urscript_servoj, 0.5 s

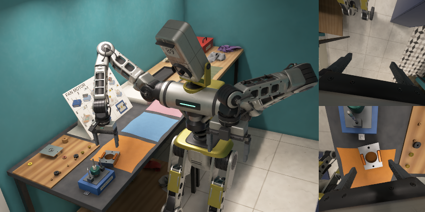R joints 3 125 -27 136 -77 51 14, 260 -370 108, 0 0 -100, 30 -95 0, 93. L joints -16 134 36 107 134 -89 37, 364 270 335, 0 0 -100, 0 100 0, 110. Torso joints 428. Base. Camera 1169 538 970, -74 -48 -47, -51 86 -7
servoj([0.0535, 2.1847, -0.4715, 2.3703, -1.3502, 0.8822, 0.2467]) # right
rq_move(40) # right
servoj([-0.2741, 2.3326, 0.6252, 1.8628, 2.3319, -1.5583, 0.6381]) # left
rq_move(0) # left
set_torso([0.428])
set_base([0.000, 0.000, 0.0000])

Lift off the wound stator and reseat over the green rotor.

servoj([-0.1927, 2.0386, -0.3953, 2.3289, -1.6150, 0.8286, 0.4203]) # right
rq_move(47) # right
